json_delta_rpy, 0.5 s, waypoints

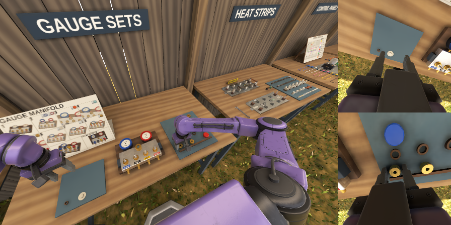R 400 -226 16, 0 0 -100, 3 -100 0, 39. L 427 305 143, 0 0 -100, 19 -98 0, 50. Base. Camera 124 -32 645, 64 -28 -72, -40 -92 0

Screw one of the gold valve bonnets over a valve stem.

{"right": {"position": {"x": 0.1, "y": 0.0, "z": 1.8}, "rotation": {"roll": 0.0, "pitch": 0.0, "yaw": -0.5}, "grip": 0.00}, "left": {"position": {"x": 0.1, "y": -0.1, "z": 0.0}}}
